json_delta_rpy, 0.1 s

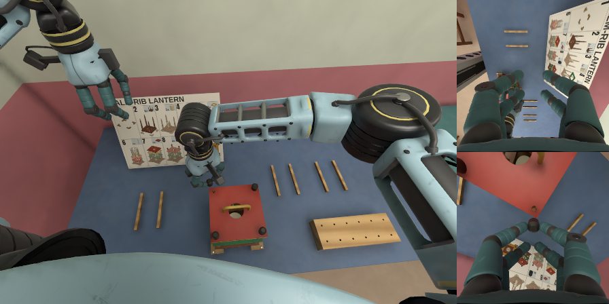R 344 119 231, 0 0 -100, -71 71 0, 15, tips 19 -15 131, 19 17 131, -19 10 129, -19 -12 130. L 382 311 434, 0 0 -100, 96 26 0, 28, tips 19 22 131, 19 -22 131, -19 -22 131, -19 21 131. Base. Camera 123 15 719, 54 9 -84, 17 -98 0

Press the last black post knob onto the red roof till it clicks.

{"right": {"grip": 0.01}}
